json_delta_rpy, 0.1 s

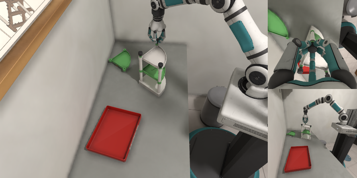R 664 -229 299, 0 0 -100, -69 73 0, 23, tips 0 -19 146, 19 -6 146, 12 16 146, -12 16 146, -19 -6 146. Base. Camera 233 787 1110, 34 -54 -77, -88 -48 -5

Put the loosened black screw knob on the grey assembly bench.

{"arm": {"position": {"x": -0.4, "y": -0.1, "z": 0.5}, "grip": 0.06, "thumb": {"thumb_x": 0.0, "thumb_y": -1.0, "thumb_z": 0.0}}}
